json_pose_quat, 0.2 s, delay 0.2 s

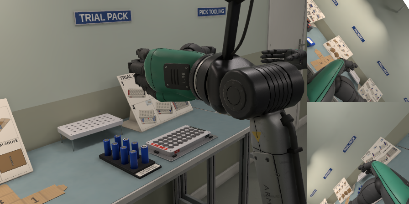R 503 -276 373, 36 93 4, 93 -37 5, 96, tips 15 -12 123, 21 106 124, 4 106 125, -13 107 122, -28 104 102. L 376 404 470, 59 -81 2, -81 -59 4, 96, tips 15 12 123, 21 -106 124, 4 -106 125, -13 -107 122, -28 -104 102. Base. Camera 43 771 529, 70 -66 -27, -70 -72 -6
{"right": {"position": [0.503, -0.276, 0.373], "rotation": [0.390, -0.561, -0.406, -0.606], "gripper": 0.096, "thumb": [0.015, -0.012, 0.123], "index": [0.021, 0.106, 0.124], "middle": [0.004, 0.106, 0.125], "ring": [-0.013, 0.107, 0.122], "little": [-0.028, 0.104, 0.102]}, "left": {"position": [0.376, 0.404, 0.470], "rotation": [0.335, 0.630, -0.304, 0.632], "gripper": 0.096, "thumb": [0.015, 0.012, 0.123], "index": [0.021, -0.106, 0.124], "middle": [0.004, -0.106, 0.125], "ring": [-0.013, -0.107, 0.122], "little": [-0.028, -0.104, 0.102]}, "base": [0.000, 0.000, 0.000]}

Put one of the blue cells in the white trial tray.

{"right": {"position": [0.505, -0.277, 0.379], "rotation": [0.393, -0.564, -0.404, -0.604]}, "left": {"position": [0.379, 0.404, 0.477], "rotation": [0.335, 0.632, -0.303, 0.629]}}
